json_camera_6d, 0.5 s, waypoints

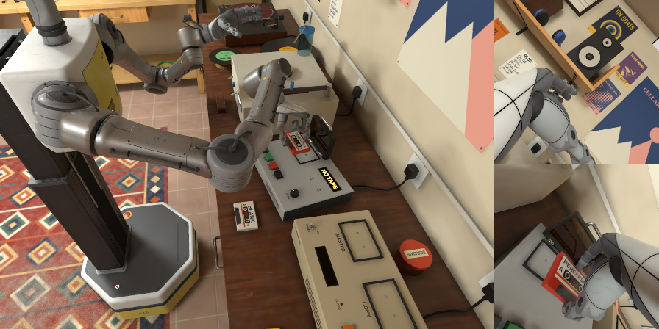R 159 -82 1024, 12 90 41, 96 -21 17, 39, tips 13 13 134, 17 88 135, 7 48 68, -11 47 60. L 2 -479 1037, 76 34 -55, -56 77 -31, 104, tips 9 10 133, 25 -112 135, 7 -113 135, -11 -113 131. Camera 826, 0 -68 -73
{"right": {"position": [0.159, -0.082, 1.024], "rotation": [-0.242, -0.376, 0.895, 0.963, -0.209, 0.172], "gripper": 0.039, "thumb": [0.013, 0.013, 0.134], "index": [0.017, 0.088, 0.135], "middle": [0.007, 0.048, 0.068], "ring": [-0.011, 0.047, 0.060]}, "left": {"position": [0.002, -0.479, 1.037], "rotation": [-0.321, -0.544, -0.775, -0.563, 0.768, -0.306], "gripper": 0.104, "thumb": [0.009, 0.010, 0.133], "index": [0.025, -0.112, 0.135], "middle": [0.007, -0.113, 0.135], "ring": [-0.011, -0.113, 0.131]}}

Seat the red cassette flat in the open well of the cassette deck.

{"right": {"position": [0.185, -0.085, 1.056], "rotation": [-0.247, -0.379, 0.892, 0.960, -0.221, 0.171], "gripper": 0.023, "thumb": [0.014, 0.029, 0.132], "index": [0.018, 0.072, 0.133], "middle": [0.007, 0.048, 0.068], "ring": [-0.011, 0.046, 0.060]}, "left": {"position": [0.002, -0.479, 1.037], "rotation": [-0.323, -0.543, -0.775, -0.564, 0.768, -0.303], "gripper": 0.104, "thumb": [0.009, 0.010, 0.133], "index": [0.025, -0.112, 0.135], "middle": [0.007, -0.113, 0.135], "ring": [-0.011, -0.113, 0.131]}}
